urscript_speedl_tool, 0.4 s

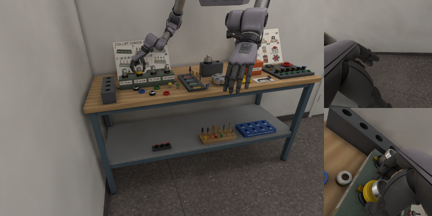R -182 424 1282, 0 100 1, -98 0 -19, 43, tips 15 17 124, 23 74 125, 5 75 125, -12 43 56, -28 40 51. L 242 272 636, 0 100 0, 57 0 82, 96, tips 15 12 123, 26 -105 124, 5 -106 125, -16 -106 122, -40 -102 103. Base. Camera 1357, -2 49 87, 100 5 0

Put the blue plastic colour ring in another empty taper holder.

speedl(in_tool([-0.001, -0.001, -0.078, 0.00, 0.00, 0.00]), a=5) # right
rq_move(89) # right
set_thumb([0.000, -0.024, 0.000]) # right
set_index([0.003, 0.028, 0.000]) # right
set_middle([0.000, 0.026, 0.000]) # right
set_ring([0.000, -0.003, 0.013]) # right
set_little([0.000, -0.004, 0.014]) # right
speedl(in_tool([0.000, 0.000, 0.000, 0.00, 0.00, 0.00]), a=5) # left
rq_move(0) # left
set_thumb([0.000, 0.000, 0.000]) # left
set_index([0.000, 0.000, 0.000]) # left
set_middle([0.000, 0.000, 0.000]) # left
set_ring([0.000, 0.000, 0.000]) # left
set_little([0.000, 0.000, 0.000]) # left
set_base([0.000, 0.000, 0.000])
